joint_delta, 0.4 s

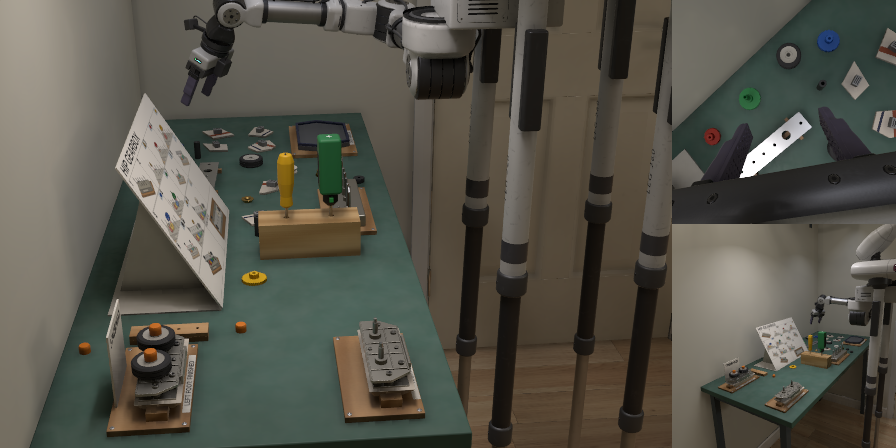R joints 90 92 -83 100 76 -76 -139, 718 -379 188, 39 -22 -90, -49 -87 0, 74. Torso joints 648. Base. Camera 551 1685 781, -6 -91 -41, -100 8 -1

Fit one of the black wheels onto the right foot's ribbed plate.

R477494489475451519543500
